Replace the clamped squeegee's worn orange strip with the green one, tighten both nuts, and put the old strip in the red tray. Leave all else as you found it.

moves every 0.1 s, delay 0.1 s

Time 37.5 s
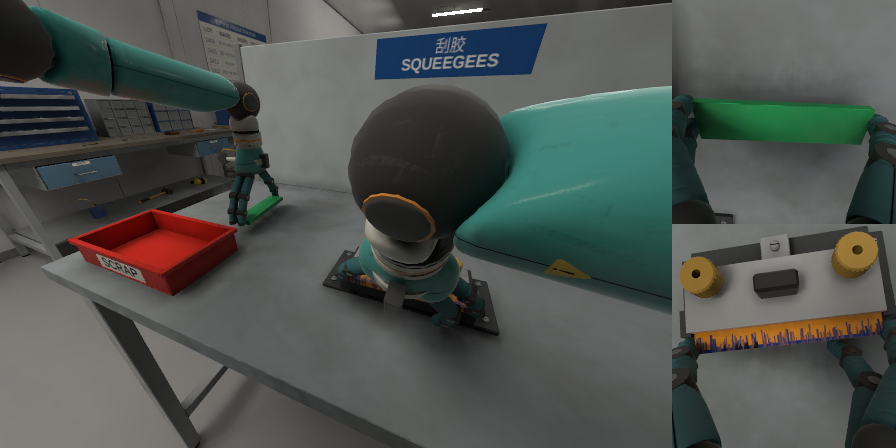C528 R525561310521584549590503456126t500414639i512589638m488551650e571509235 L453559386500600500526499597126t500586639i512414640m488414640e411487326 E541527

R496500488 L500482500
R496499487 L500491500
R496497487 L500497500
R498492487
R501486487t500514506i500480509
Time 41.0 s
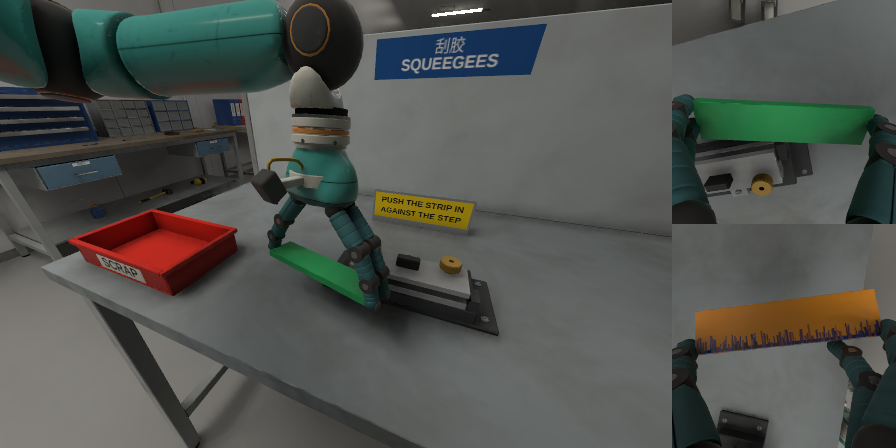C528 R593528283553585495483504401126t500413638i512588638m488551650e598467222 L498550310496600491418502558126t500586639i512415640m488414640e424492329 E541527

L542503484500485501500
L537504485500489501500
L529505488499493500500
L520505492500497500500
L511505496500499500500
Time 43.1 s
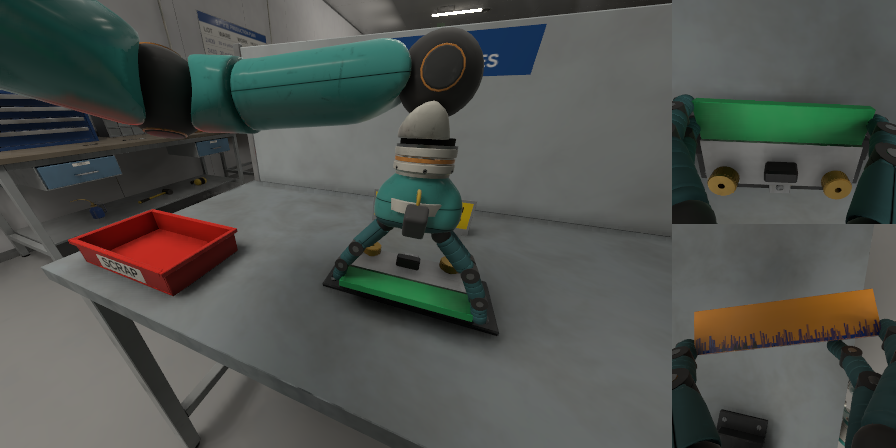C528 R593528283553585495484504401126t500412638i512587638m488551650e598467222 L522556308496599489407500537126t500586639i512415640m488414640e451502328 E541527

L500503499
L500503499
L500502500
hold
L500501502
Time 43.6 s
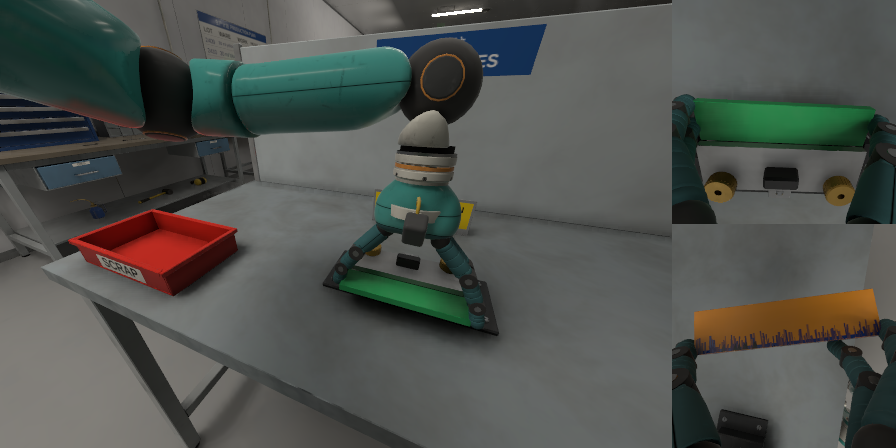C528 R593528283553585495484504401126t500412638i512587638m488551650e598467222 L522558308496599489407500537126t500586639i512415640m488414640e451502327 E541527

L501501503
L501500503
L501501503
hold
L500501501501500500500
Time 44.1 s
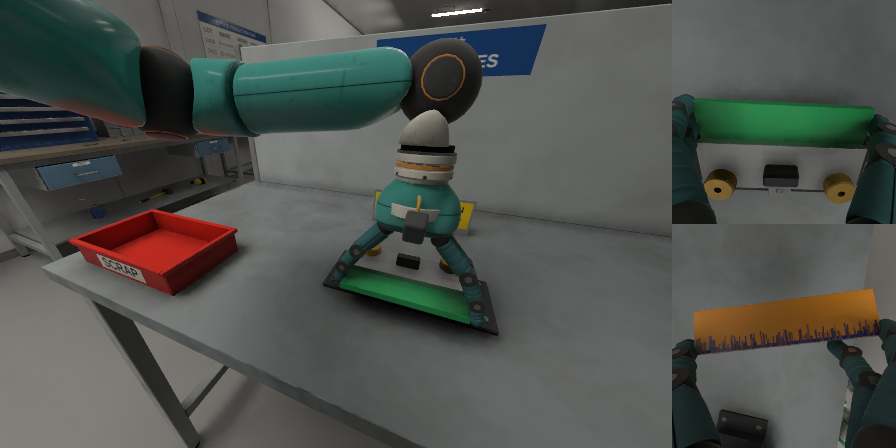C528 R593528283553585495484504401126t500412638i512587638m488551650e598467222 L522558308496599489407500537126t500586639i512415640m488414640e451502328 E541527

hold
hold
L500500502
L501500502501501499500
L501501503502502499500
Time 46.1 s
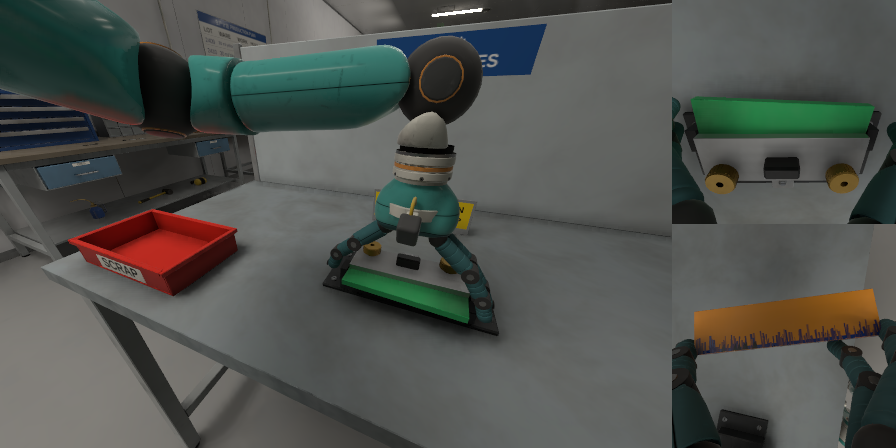C528 R593528283553585495484504401126t500412638i512587638m488551650e598467222 L522558310497600494409500542126t500599629i512406633m488404632e450502328 E541527

L493500486t500499501i500498499
L491500482
L492500484m500501500
L495500488t500495504i500505503m500504502
L497500494500501500500t500487510i500513509m500512508
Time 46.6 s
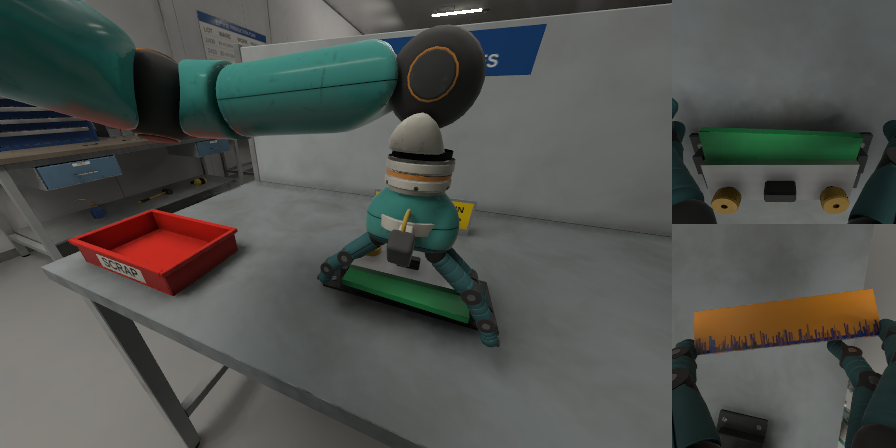C528 R593528283553585495484504401126t500412638i512587638m488551650e598467222 L519558303498600494409500542126t500597630i512404632m488404633e449503328 E541527

L499501498m500512508
L500500500501500500500t500488509i500510507m500511508
L501500499501500499500t500488508i500514508m500512508
L501500499502500499500t500488506i500513506m500513507
Lt500488504i500513505m500515505
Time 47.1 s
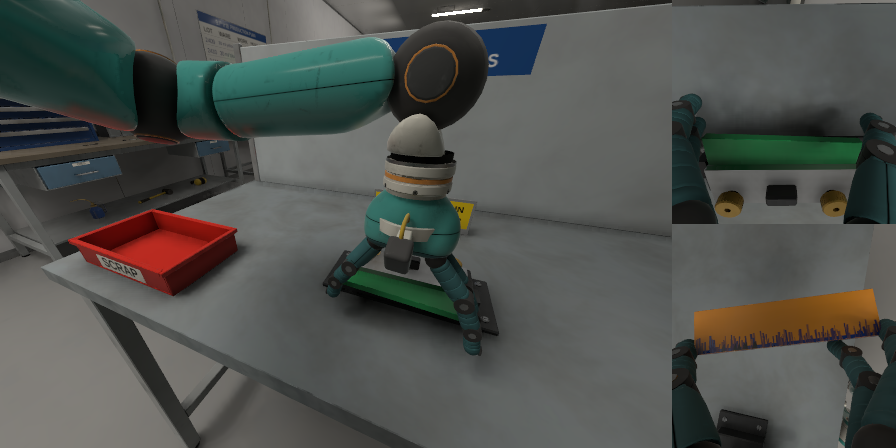C528 R593528283553585495484504401126t500412638i512587638m488551650e598467222 L519558301498600496410500543126t500580643i512421644m488419643e448503327 E541527

L500499499501501499500t500491501i500511501m500515502
L500499499501501499500i500513500m500512500
L500500500502500499500i500511500m500511500
L500500500t500498500i500512500m500512500
L500500499501501499500t500491500i500512500m500512500
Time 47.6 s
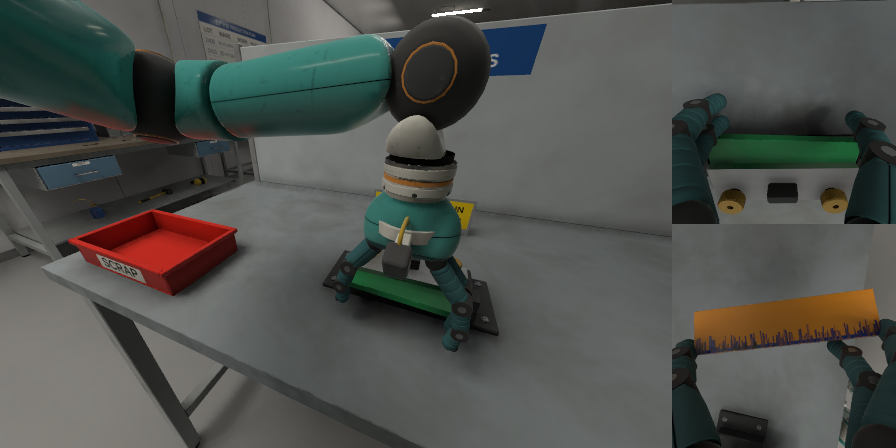C528 R593528283553585495484504401126t500412638i512587638m488551650e598467222 L519558301500600499410500543112t500569646i512440647m488440647e448503327 E541527

L500500500501501499500t500489500i500512500m500512500
L501500501t500489500i500512500m500512500
L502499503501500500500t500491500i500512500m500512500
L503499506t500492500i500512500m500512500
L504500509t500491500i500512500m500512500
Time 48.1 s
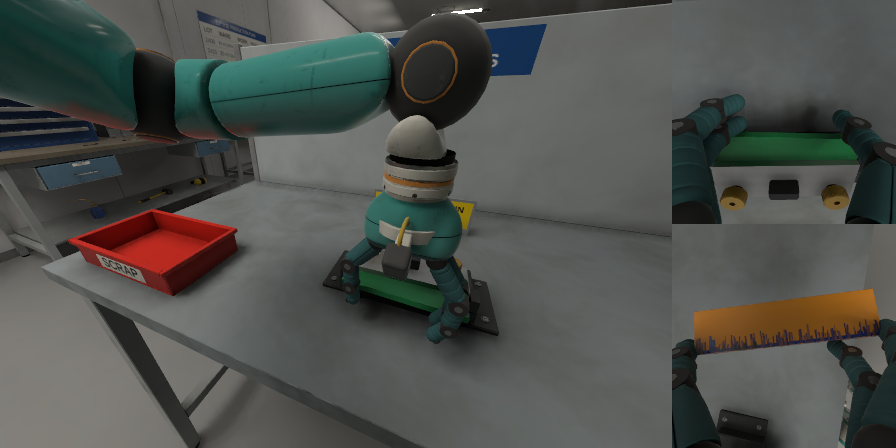C528 R593528283553585495484504401126t500412638i512587638m488551650e598467222 L519558302501600500410500544081t500555646i512457647m488458647e448503327 E541527

L504500509t500490500i500512500m500512500
L503500508t500490500i500512500m500512500
L502500507t500490500i500505500m500505500
L502500506t500490500i500505500m500506500
L502500505t500488500m500505500
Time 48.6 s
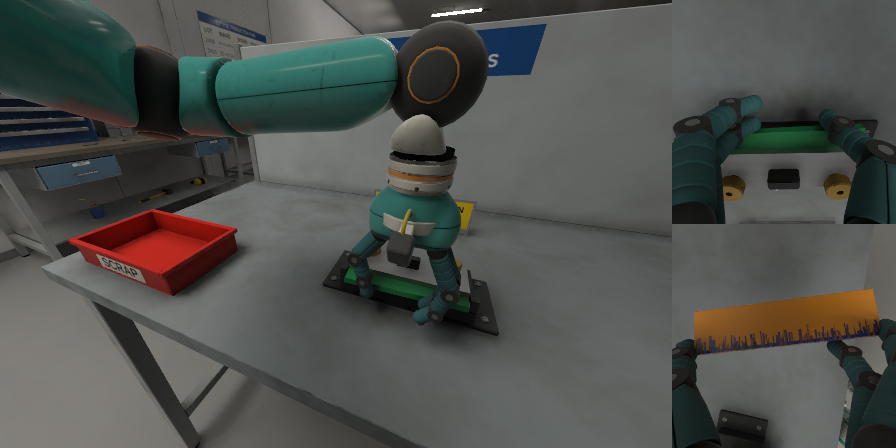C528 R593528283553585495484504401126t500412638i512587638m488551650e598467222 L521558306501600500410500544053t500541646i512472647m488470647e449502328 E541527

L502500504t500488500
Lt500496499i500504499m500505499
L501500504t500486496i500512497m500515496
Lt500476490i500521493m500523492
Lt500473490i500520493m500525492
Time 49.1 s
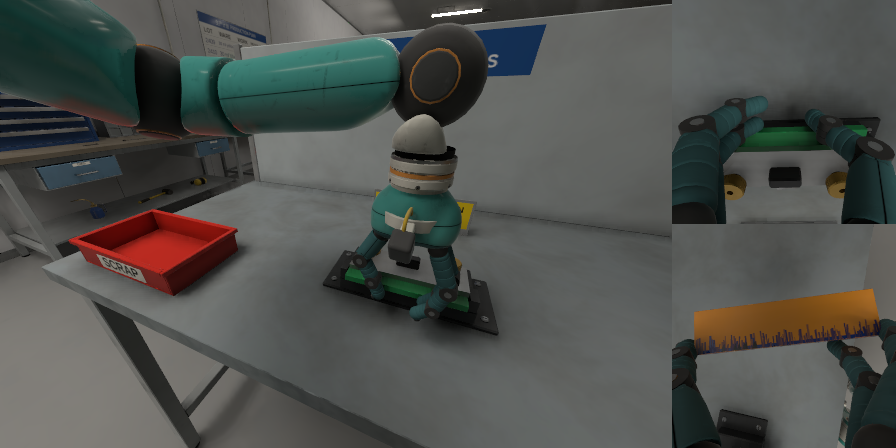C528 R593528283553585495484504401126t500412638i512587638m488551650e598467222 L521558306501600500411501545032t500525644i512480645m488474647e449502328 E541527

Rt500512506i500477510 Lt500506503i500491502m500499500
L497498503
L496494501m500495501
L498487498i500492502
L499480496501498499500m500501500
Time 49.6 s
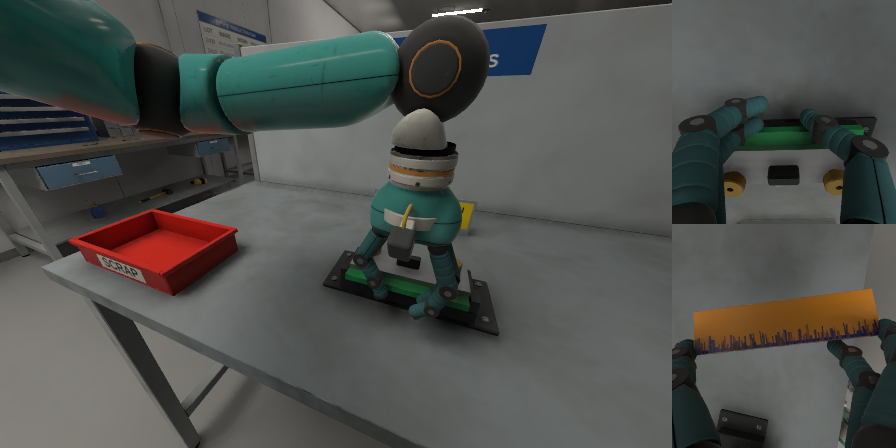C528 R593528283553585495484504401126t500412638i512587639m488551650e598467222 L521556306501600500411500545034t500525645i512476646m488472647e449502328 E541527

L499476499500494500500m500501500
L500474505500488500500m500502500
L500480512500476500500
L500489516499463500500
L499495520499455501500
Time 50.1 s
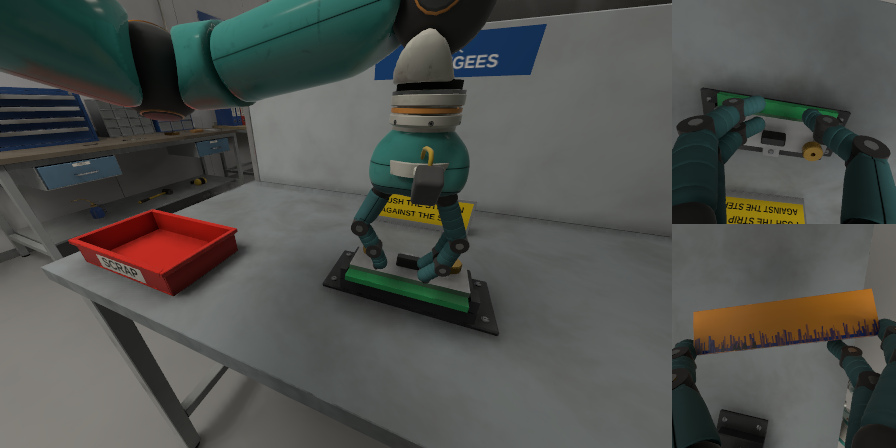C528 R593528283553585495484504401126t500411637i512587639m488551650e598467222 L521544309501600501402501518035t500526645i512475646m488474647e449497330 E541527

L499497521500451501500e496499501
L499498521500449500500e496499501
L499499521500449500500
L498499520500449501500
L498498519500449501500e496493502
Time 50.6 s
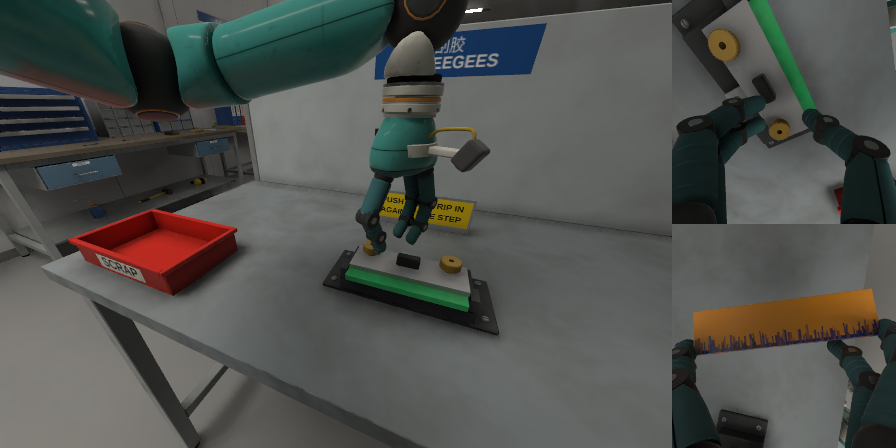C528 R593528283553585495484504401126t500411637i512587639m488551650e598467222 L520543320500600500427500432034t500526645i512475646m488475647e447497330 E541527

L498499516501449500500e495491503
L496500512501449500500e494498501
L493503507500449500500e493505499
L492502505500449500500
L492502503500451500500
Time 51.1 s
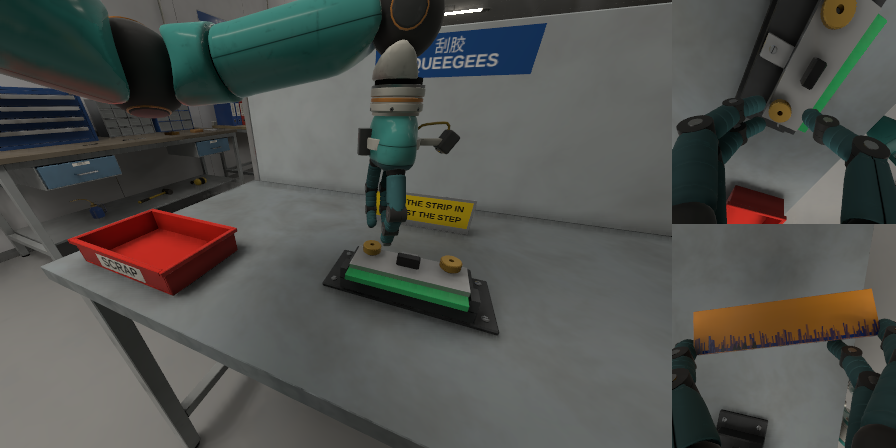C528 R593528283553585495484504401126t500411637i512587639m488551650e598467222 L518543327500600500515500401034t500526645i512475646m488475647e444496330 E541527

L493503502500455500500
L495502502501465500500
Rt500513506i500478509 L497501501501477500500
L499500500500489500500
hold
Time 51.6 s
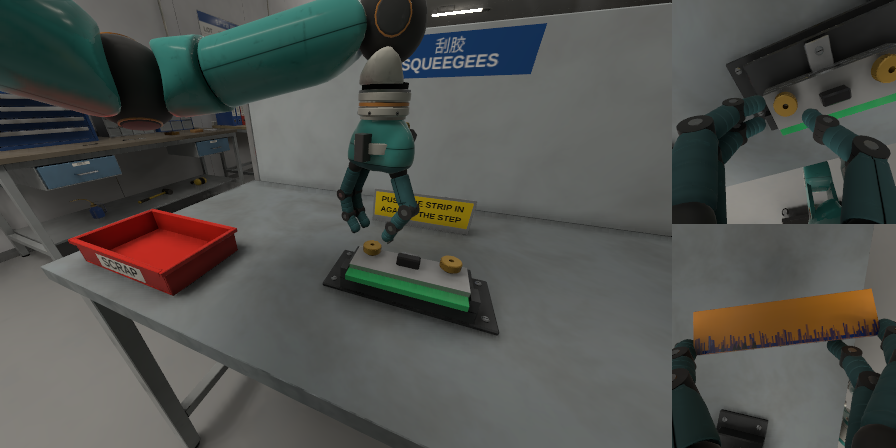C528 R593528283553585495484504401126t500411637i512587639m488551650e598467222 L515544328500600501571500430034t500526645i512475646m488475647e441499329 E541527

hold
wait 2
L499504499
L499509499500500501500
L500513499
L500514499
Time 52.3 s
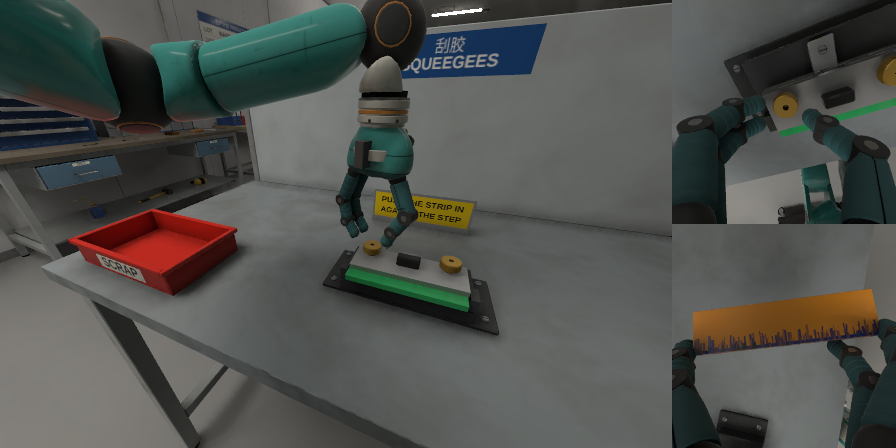C528 R593528283553585495484504401126t500411637i512587639m488551650e598467222 L515546328500600500572501430034t500526645i512475646m488475647e441500329 E541527

Ri500479509 L500512499
L500508500
hold
hold
Lt500496500i500504500m500505500
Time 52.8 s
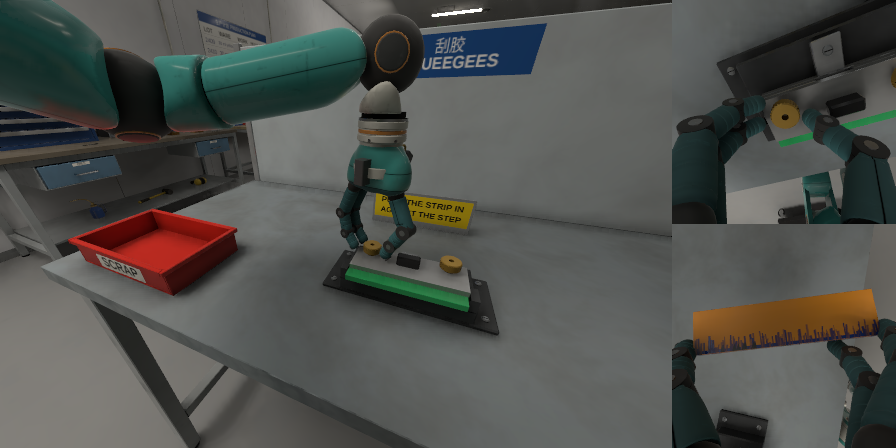C528 R593528283553585495484504401126t500411637i512587639m488551650e598467222 L515551328499600500572501430034t500526645i512475646m488475647e441503328 E541527

L500500500t500489500i500511500m500511500
Lt500492498i500506499m500507498
Lt500501500i500502500m500503500
Lt500497499i500501500m500502500
Lt500483494i500512496m500512496
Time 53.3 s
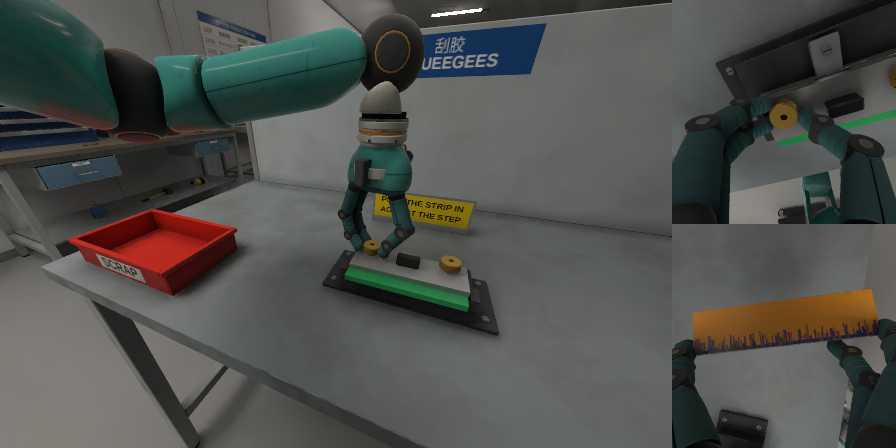C528 R593528283553585495484504401126t500411637i512587639m488551650e598467222 L515551327500600500572501430023t500522645i512481646m488482646e441503328 E541527

Lt500470486i500522491m500522491
Lt500465480i500526488m500525487
Rt500514507i500480508 Lt500466481m500524489
hold
hold
L499500501499514500500
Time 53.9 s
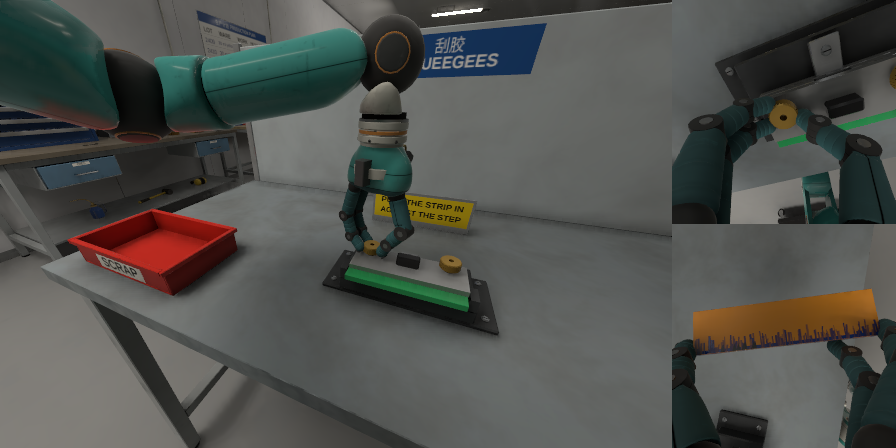C528 R593528283553585495484504401126t500412637i512587639m488551650e598467222 L515551327500600500572500430017t500519645i512484645m488486645e441503328 E541527

L499500501499529500500
L499500501500541500500
L499500501500549499500
L499500501499552499500
L499500500499553500500e499488504
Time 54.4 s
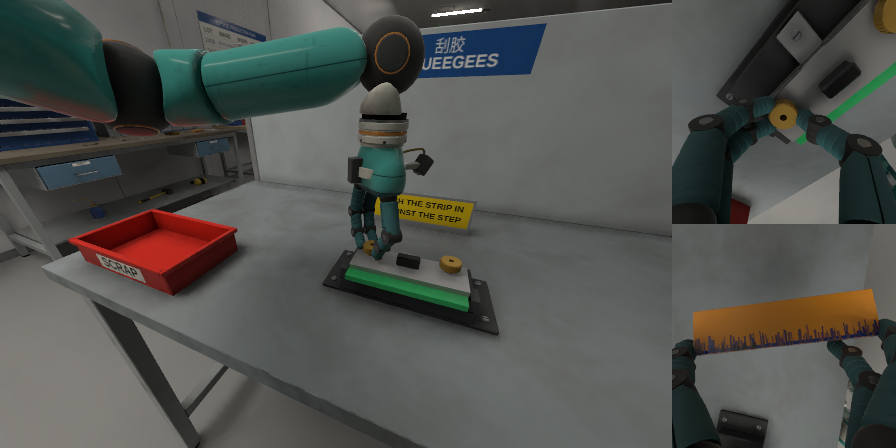C528 R593528283553585495484504401126t500412637i512587639m488551650e598467222 L515551327500600500523500403017t500519645i512484645m488486645e440501329 E541527

L499500500500554500500
L500500500500553500500t500472485i500521491m500520491
L500500500499553500500t500473487i500520492m500519492
L500500500499553500500t500476489i500517493m500516493
L500500500499553499500
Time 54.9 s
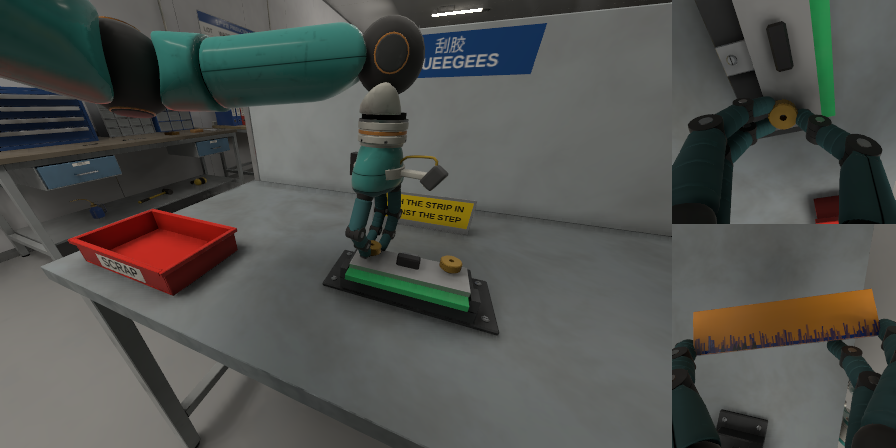C528 R593528283553585495484504401126t500412637i512587639m488551650e598467222 L515551328499600500431500427017t500518645i512484646m488485646e440496330 E541527

L499500499499553499500
L499500499499553500500i500518493m500517493
L500500499500553500500t500475488i500520492m500519492
L500500499500553500500t500472486i500522491m500522491
L500500499500553500500t500469483i500525489m500524489
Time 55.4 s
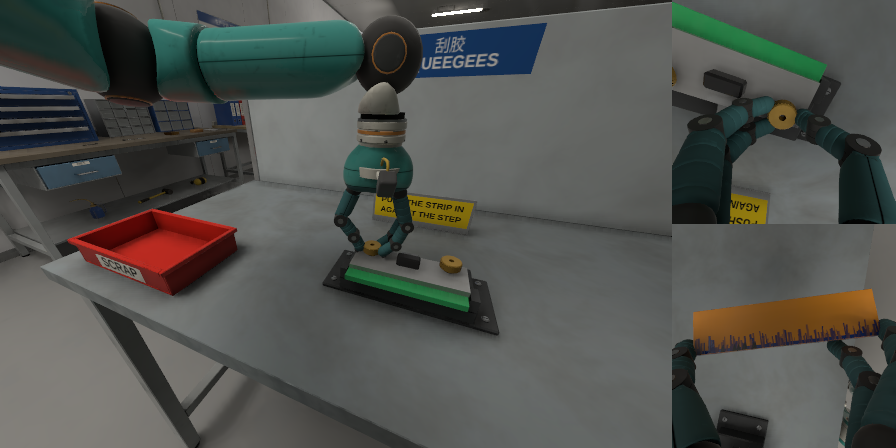C528 R593528283553585495484504401126t500412637i512587639m488551650e598467222 L515551328500600500402500518017t500518645i512483646m488484646e440493331 E541527

L499500499499553500500t500468482i500526488m500525488
L499500498499553500500e501492502
L499500498500553500500
L499500498500553500500
L498500498500551500500
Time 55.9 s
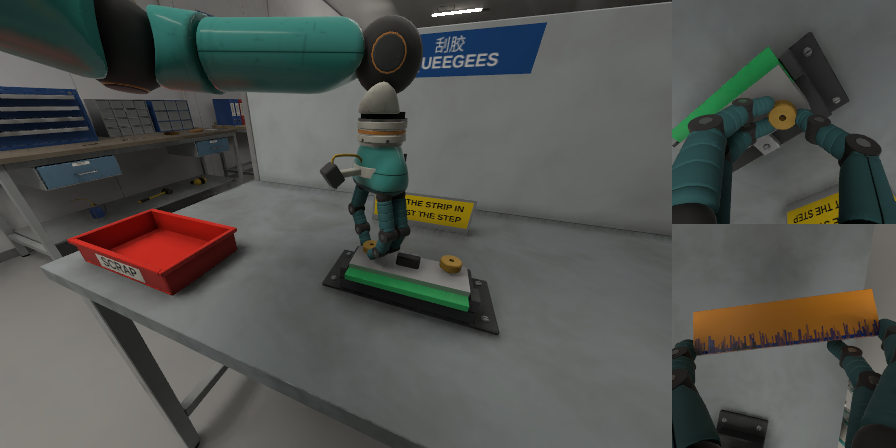C528 R593528283553585495484504401126t500412637i512587639m488551650e598467222 L515551328500600500461500592017t500518644i512483646m488485646e440489332 E541527

L498500499500548501500
L498500499500543501500
L498500499500539500500
L498500499500537500500
L497500499500535500500t500475488i500520492m500519492
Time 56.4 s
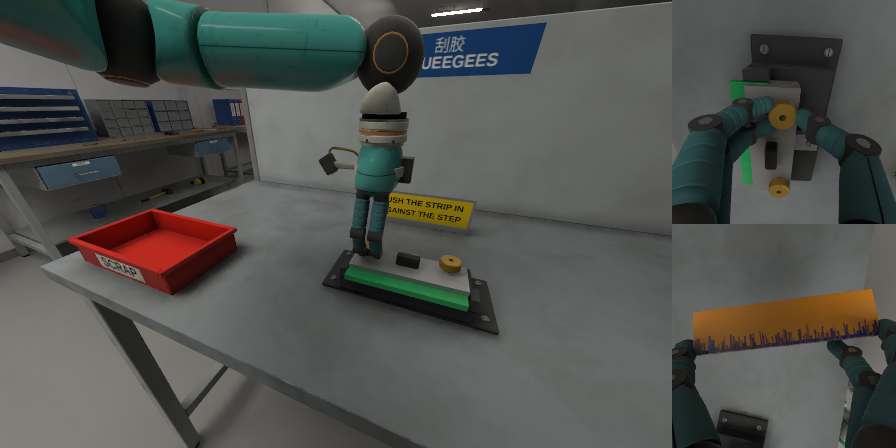C528 R593528283553585495484504401126t500412637i512587639m488551650e598467222 L515551328500600500544500590017t500518645i512483646m488485646e440488332 E541527

L497500499500531500500t500491497i500507498m500507498
L497500500500525501500t500501500i500499500m500499500
L497500501500514501500t500502500i500499500m500495501
L497500502t500502500i500497500m500494501
Rt500515507i500481508 Lt500503499i500496499m500494500
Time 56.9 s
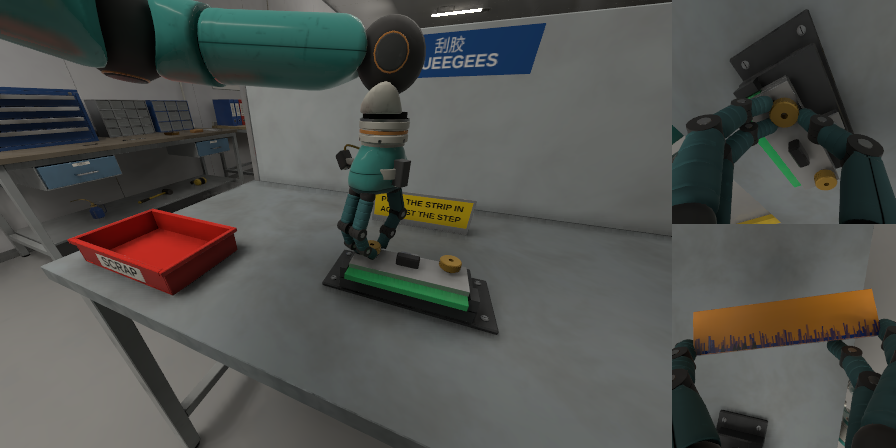C528 R593528283553585495484504401126t500412637i512587639m488551650e598467222 L515551327500600500581500559021t500521645i512482646m488485646e441487332 E541527

Lt500505500i500494500m500491500
Lt500505500m500493500
hold
L500499500500498500500t500501501i500498501
L500494500500489500500t500499500
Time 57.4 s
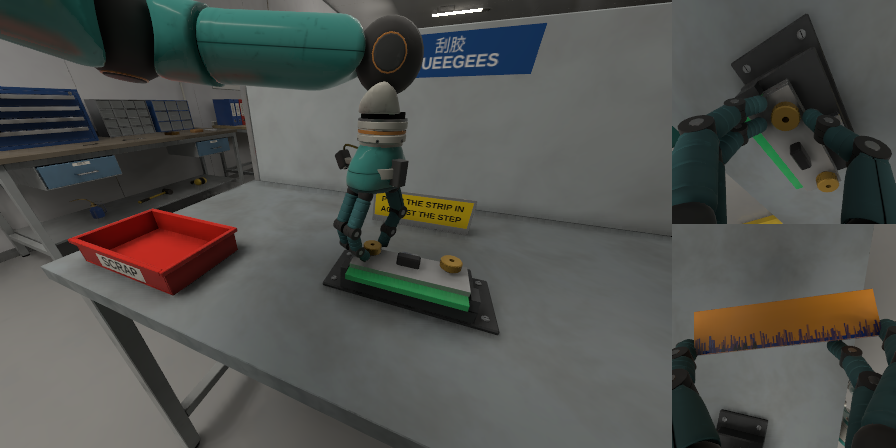C528 R593528283553585495484504401126t500412638i512587638m488551650e598467222 L515551328499600500581501559034t500527645i512476646m488476646e440487332 E541527

L501489500500478500500t500499500
L503487499500465500500e503493500
L505488498500454500500
L507491497501449501500
L508496496500447501500
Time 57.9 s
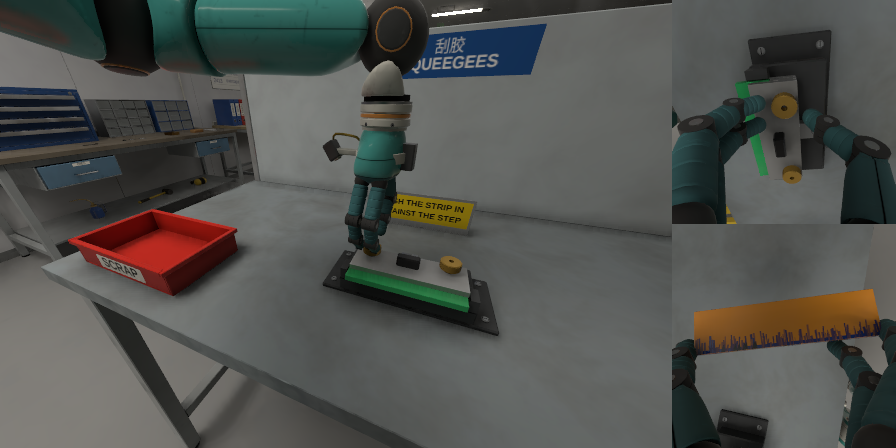C528 R593528283553585495484504401126t500412638i512587638m488551650e597467222 L516546327500600500542500591035t500527645i512475647m488475646e441485332 E541527

L509497497500447500500
L509497496501447500500
L511498495501447501500
L513499495500447501500
L515500495500447500500e514503499
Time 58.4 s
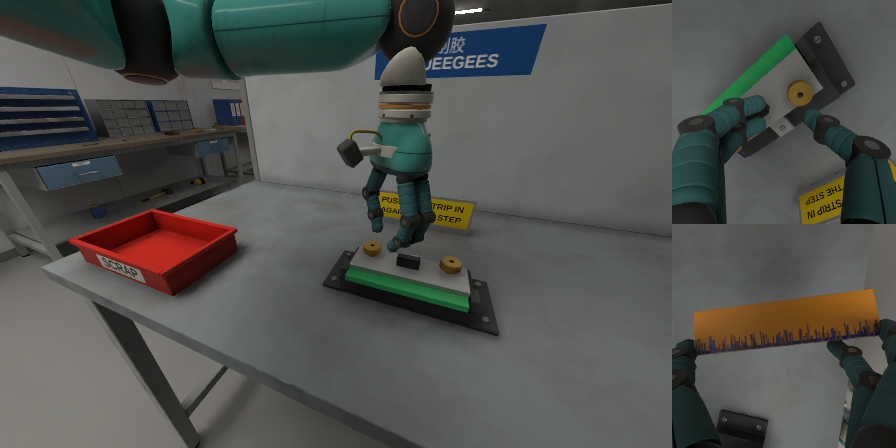C528 R593528283553585495484504401126t500412638i512587638m488551650e598467222 L521544325499600500447500585035t500527645i512475647m488475646e446488332 E541527

L515500494501447500500
L515500493500448500500
L515499494500448500500
L515500494500447500500
L515501493501447501500
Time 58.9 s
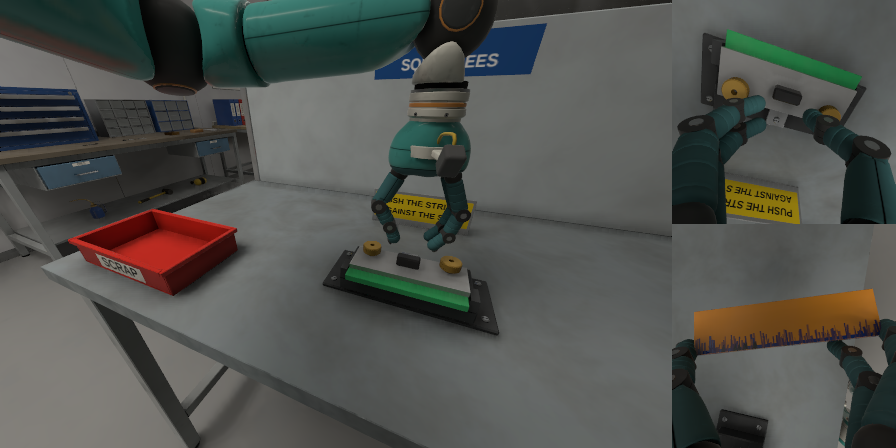C528 R593528283553585495484504401126t500412638i512587638m488551650e598467222 L529544322500600500400500503035t500527645i512475647m488475646e455490331 E541527

L515501494501447501500
L514500494500447500500
L512501495500447500500
L509502496501447500500e510506496
L507503497501447500500e508505496
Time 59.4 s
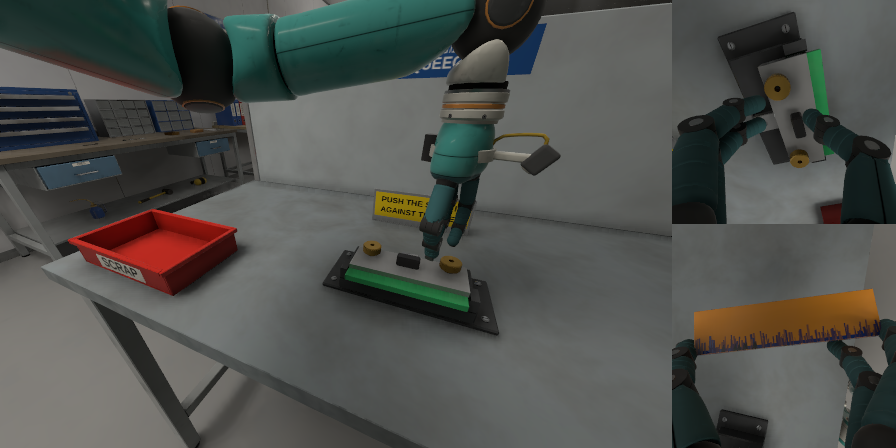C528 R593528283553585495484504401126t500412638i512587638m488551650e598467222 L537544319500600499444499417035t500527645i512475647m488475646e463495328 E541527

L506503497501447500500
L506504497500447500500
L505505498500449501500
L503508498500458501500
L502511499501468500500
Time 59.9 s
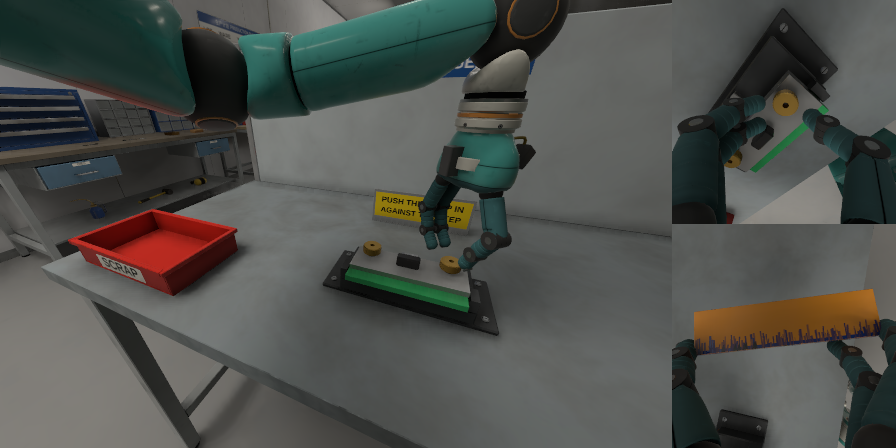C528 R593528283553585495484504401126t500412638i512587638m488551650e598467222 L540546317499600500538500407035t500527645i512475647m488475646e467500325 E541527

L500512500500482500500
L500510500500494500500t500496500i500505500m500503501
L500506500t500489500i500511500m500511501
Lt500492498i500507498m500506499
Lt500480492i500516494m500516494
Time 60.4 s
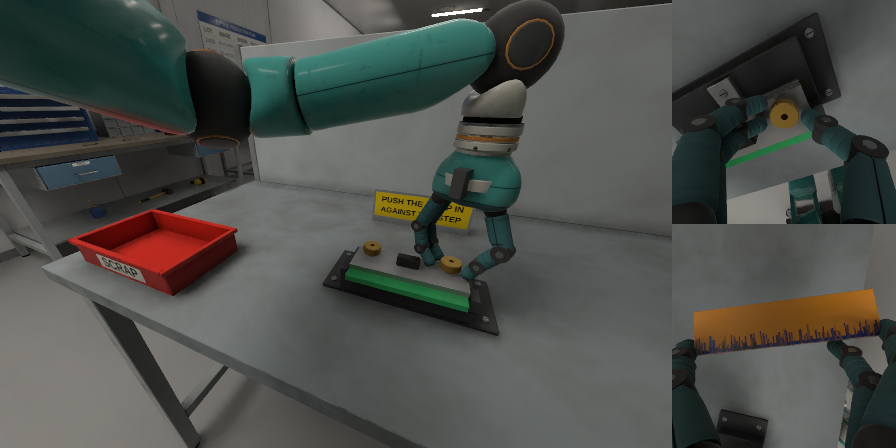C528 R593528283553585495484504401126t500412638i512587638m488551650e598467222 L541551317499600500564500423028t500523645i512478647m488478647e467504323 E541527

Lt500470484i500522490m500521490
Lt500469483i500524489m500521490
Lt500468483i500526489
Lm500519491
Li500526488m500519492
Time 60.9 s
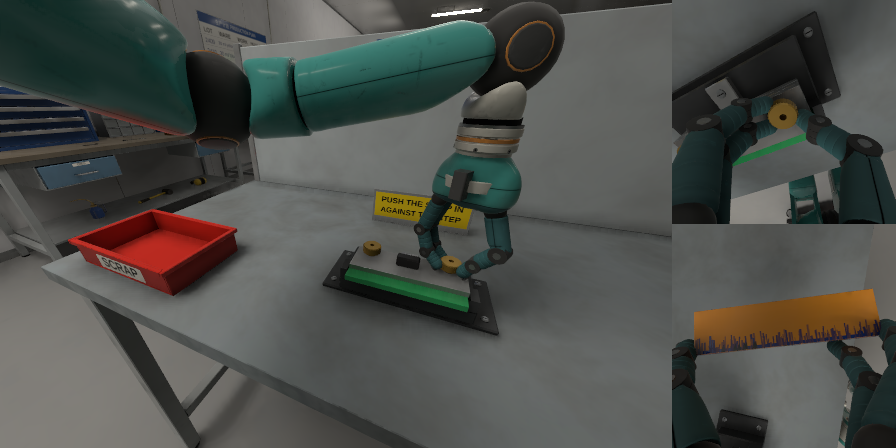C528 R593528283553585495484504401126t500412638i512587638m488551650e598467222 L541552317499600500564500423017t500518644i512482645m488487644e467504323 E541527

Li500527488
hold
L500499502500502500500
L500499502500513500500
L500499501500527499500
L500499501500540499500e498490505
L500499501499549499500
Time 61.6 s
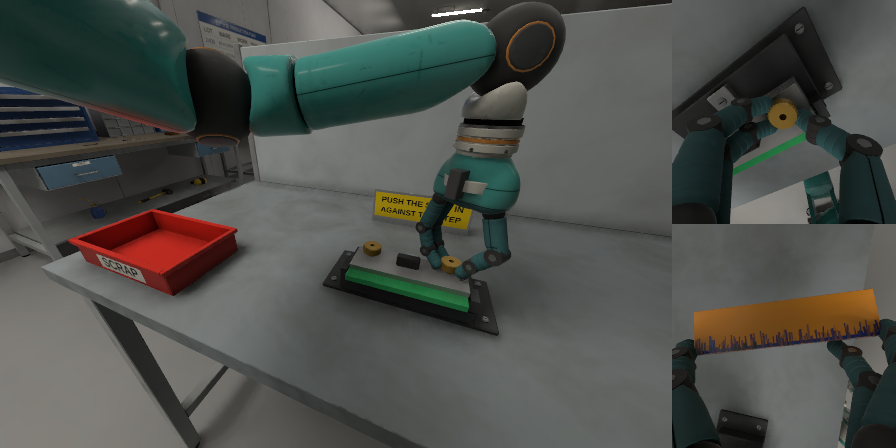C528 R593528283553585495484504401126t500412638i512587638m488551650e598467222 L540552317499600500547500412016t500518644i512482646m488487644e467503324 E541527

L500499501499553500500t500473486i500525490m500516493
L501499501499553500500t500470483i500527487m500519491
L501499500499553499500t500474487i500523490m500515493
L501499499499553499500t500476488i500522491m500514494
L501499499499553499500t500473486i500525489m500517492e500490503
